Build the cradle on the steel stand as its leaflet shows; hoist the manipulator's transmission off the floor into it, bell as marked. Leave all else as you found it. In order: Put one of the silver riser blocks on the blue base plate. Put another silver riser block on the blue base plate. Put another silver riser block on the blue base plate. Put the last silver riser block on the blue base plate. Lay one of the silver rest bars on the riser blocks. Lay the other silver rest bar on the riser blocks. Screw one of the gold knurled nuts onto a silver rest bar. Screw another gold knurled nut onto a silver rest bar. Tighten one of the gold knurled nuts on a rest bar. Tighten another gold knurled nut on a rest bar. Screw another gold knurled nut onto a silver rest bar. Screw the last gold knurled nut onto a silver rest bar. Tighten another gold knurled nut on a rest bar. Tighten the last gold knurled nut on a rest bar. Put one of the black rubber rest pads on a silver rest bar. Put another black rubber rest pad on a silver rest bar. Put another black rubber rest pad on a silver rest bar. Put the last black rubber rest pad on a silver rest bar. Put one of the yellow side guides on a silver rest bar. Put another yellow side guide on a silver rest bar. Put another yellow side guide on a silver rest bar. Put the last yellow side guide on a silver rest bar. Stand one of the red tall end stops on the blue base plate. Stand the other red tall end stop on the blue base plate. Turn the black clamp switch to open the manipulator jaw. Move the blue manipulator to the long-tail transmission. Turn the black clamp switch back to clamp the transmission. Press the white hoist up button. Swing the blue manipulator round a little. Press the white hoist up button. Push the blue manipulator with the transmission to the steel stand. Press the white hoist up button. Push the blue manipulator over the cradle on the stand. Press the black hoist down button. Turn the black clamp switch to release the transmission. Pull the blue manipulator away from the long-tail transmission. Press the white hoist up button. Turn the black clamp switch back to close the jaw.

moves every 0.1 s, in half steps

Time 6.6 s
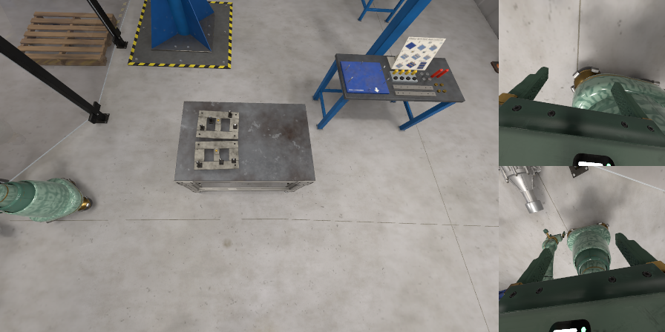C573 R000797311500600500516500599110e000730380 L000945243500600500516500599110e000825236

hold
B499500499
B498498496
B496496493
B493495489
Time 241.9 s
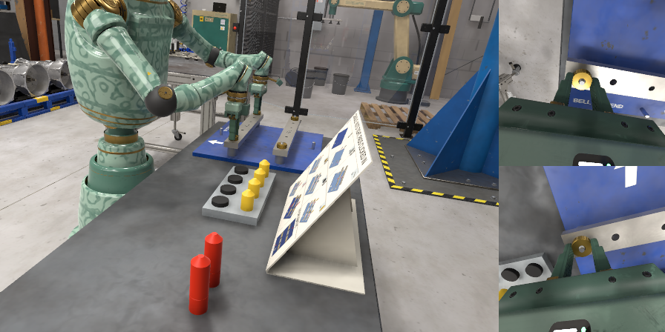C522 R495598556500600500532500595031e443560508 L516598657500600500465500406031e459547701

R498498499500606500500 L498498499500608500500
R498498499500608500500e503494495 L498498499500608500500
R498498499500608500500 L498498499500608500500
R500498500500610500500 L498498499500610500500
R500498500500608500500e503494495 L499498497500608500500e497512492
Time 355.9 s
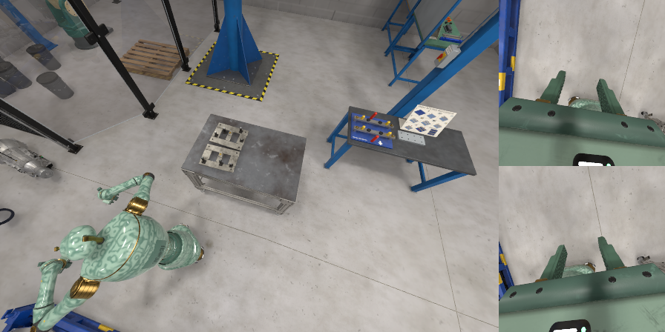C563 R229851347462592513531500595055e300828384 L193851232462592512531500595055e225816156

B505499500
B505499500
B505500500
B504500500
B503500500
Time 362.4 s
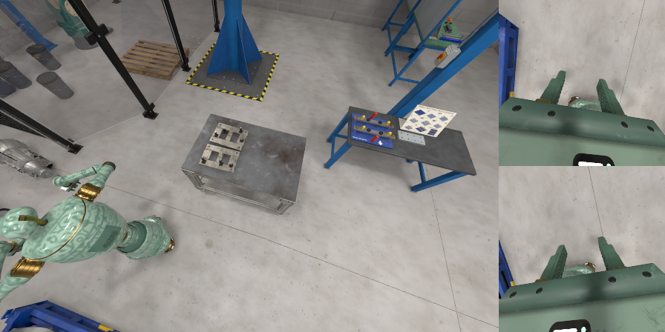C563 R138851372462592513532500595055e210828408 L100851258462592513532500595055e132816181

B527502499
B527502500
B528502500
B528502500
B528501499
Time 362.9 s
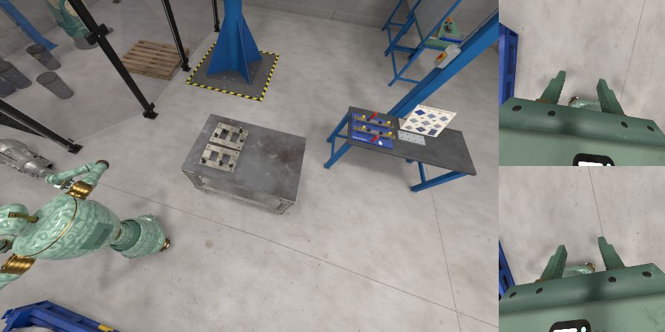C563 R122851376462592513532500595055e195828412 L084851262462592513533500595055e117816185

B529501499
B529502500
B529502500
B529502499
B529502499
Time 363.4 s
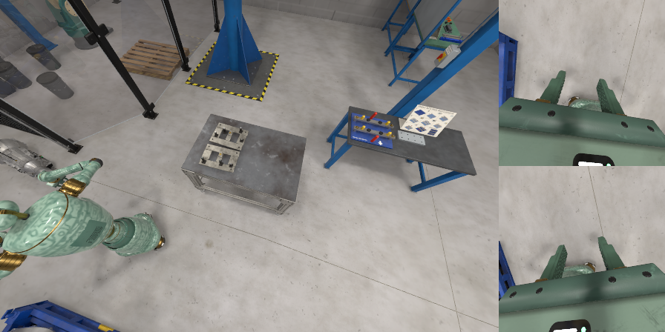C563 R107851381462592513533500595055e180828417 L068851267463592513533500594055e101816189

B529502500
B531502500
B530502499
B530502499
B530502500
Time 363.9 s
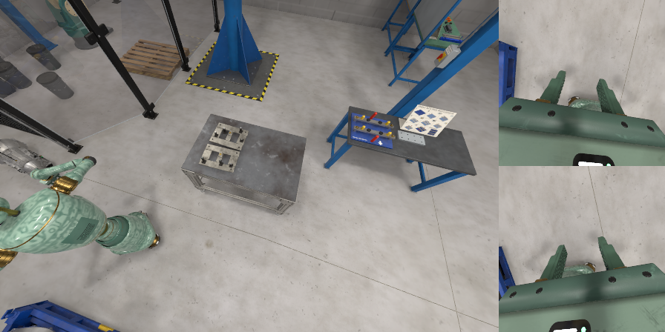C563 R091851385462592513533500594055e164828421 L052851271462592513533500594055e085816194

B530502500
B530503499
B531503499
B531502500
B531502500
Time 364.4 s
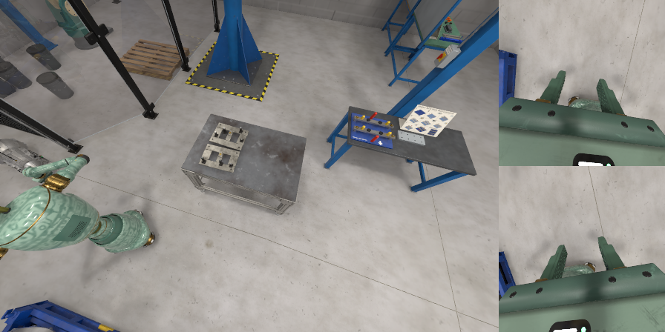C563 R074851389462592513533500594055e147828425 L035851276462592513533500594055e068816198

B531502499
B531502499
B531502500
B531502500
B531502499
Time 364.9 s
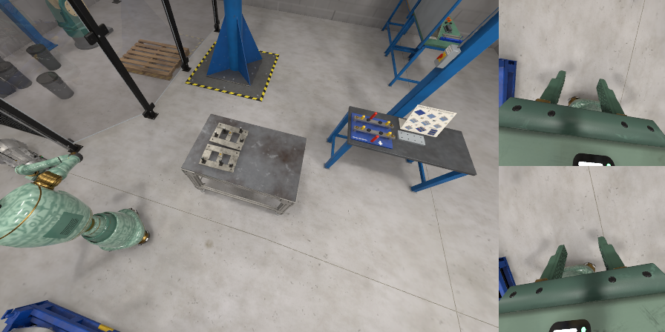C563 R058851394462592514533500594055e131828430 L019851280463592513533500594055e051816203

B531502499
B530502500
B531502500
B531502499
B531502499
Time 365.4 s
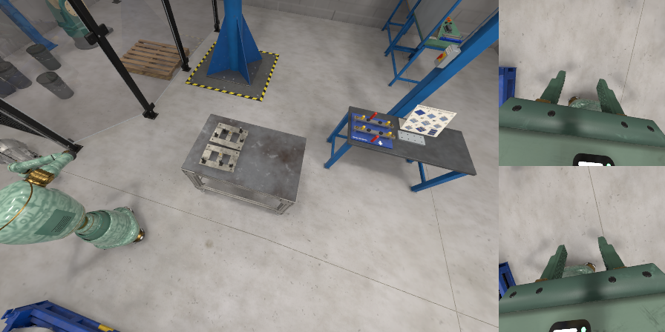C563 R041851399463592514533500594055e114828434 L002851285463592513534500594055e034816208

B531502500
B531502500
B530502499
B531503499
B531503500
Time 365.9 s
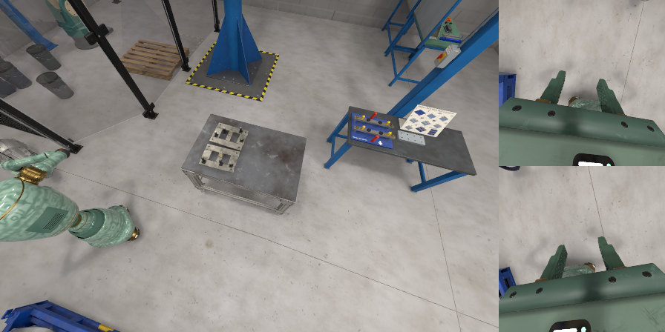C563 R025851404463592514534500594055e098828439 L000851290463592513534500594055e017816212

B530502500
B531502499
B530502499
B530502500
B530502500
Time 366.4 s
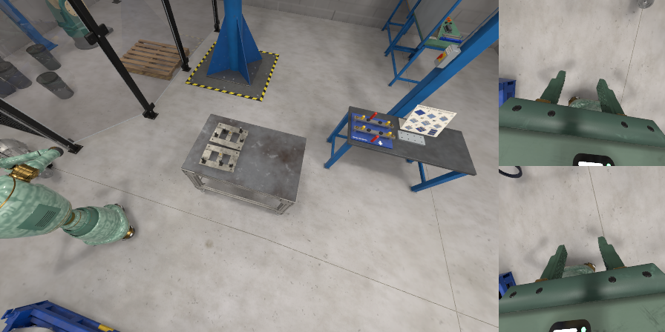C563 R008851408463592514534500594055e082828444 L000851295463592513534500594055e000816217

B529502499
B529502499
B530502499
B529502500
B529502500
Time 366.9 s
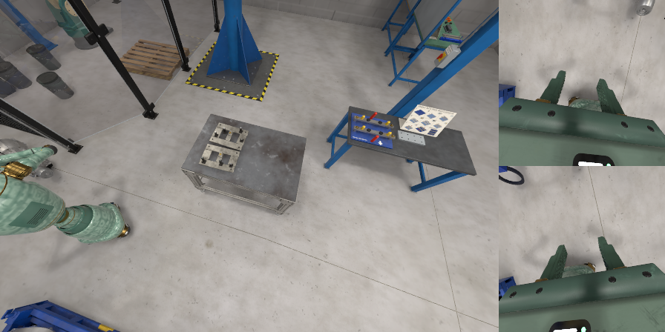C563 R000851413463592514534500594055e066828448 L000851299463592513534500594055e000816222

B529502499
B528502499
B528502500
B528502500
B527502499
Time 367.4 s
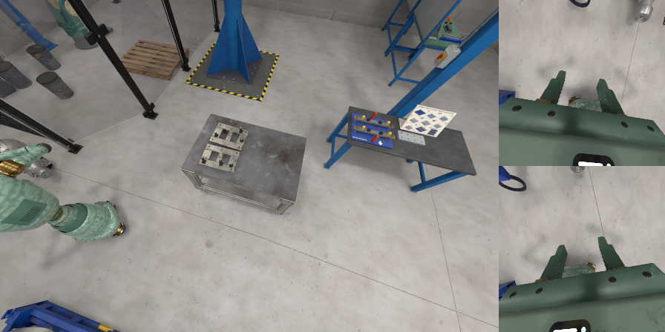C563 R000851417463592514534500594055e051828452 L000851304463592513534500594055e000816226

B527502499
B528501500
B527501500
B527502500
B526502500
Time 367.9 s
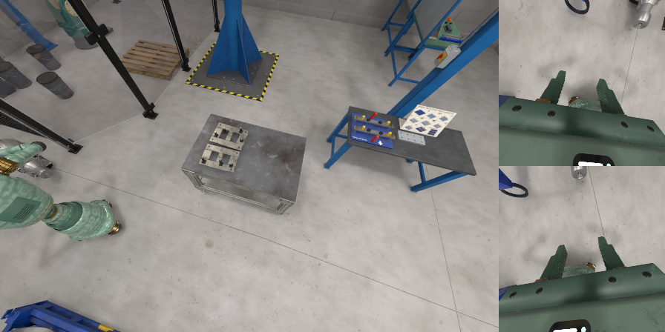C563 R000851422463592514534500594055e036828457 L000851308463592513534500594055e000816231

B526502499
B525502499
B525502500
B525502500
B525501499
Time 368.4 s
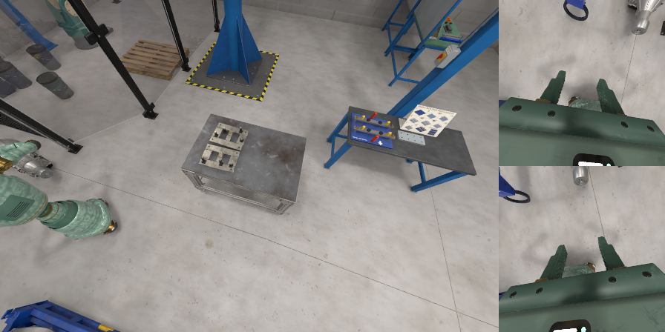C563 R000851426463592514534500594055e023828460 L000851312463592514535500594055e000816235

B525501499
B524502500
B523502500
B523502500
B523502500
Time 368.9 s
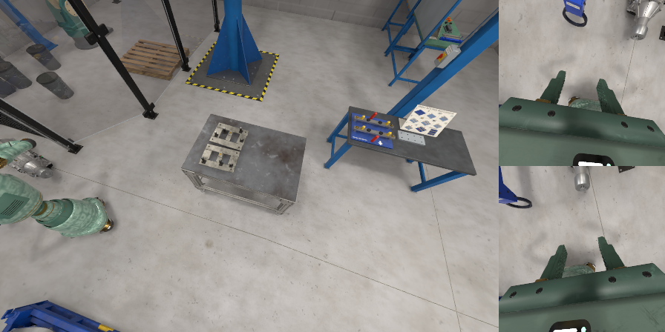C563 R000851429463592514534500594055e010828464 L000851316463592514535500594055e000816238

B522501499
B522501499
B522501500
B521502500
B520502500
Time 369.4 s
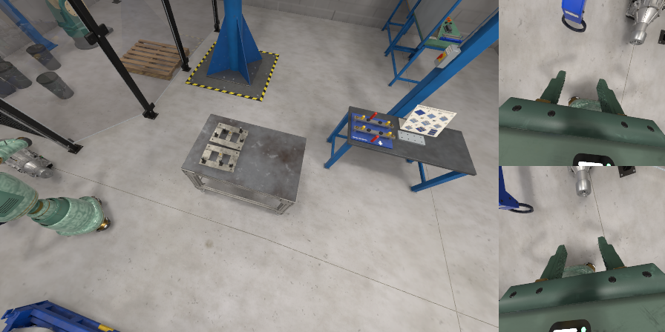C563 R000851433463592514535500594055e000828468 L000851320463592514535500594055e000816242

B520501499
B520501499
B519501500
B519501500
B519502500
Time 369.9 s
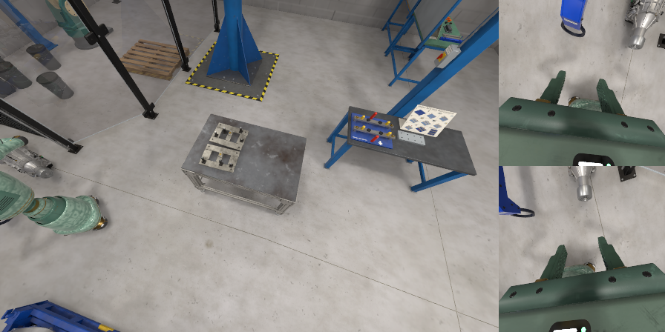C563 R000851436463592514535500594055e000828471 L000851323463592514535500594055e000816245

B518502500
B517501499
B517501499
B516501500
B515501500
